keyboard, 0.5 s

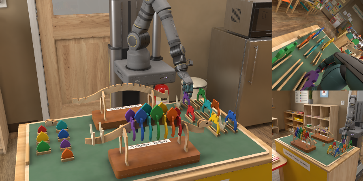R 250 574 1314, 0 100 0, 31 0 -95, 27, tips 13 12 105, 12 67 106, 5 37 58. Base. Camera 653, 0 39 92, 100 0 0

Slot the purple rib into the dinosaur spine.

> a26 r68 s54 x15 middle 0 0 -1
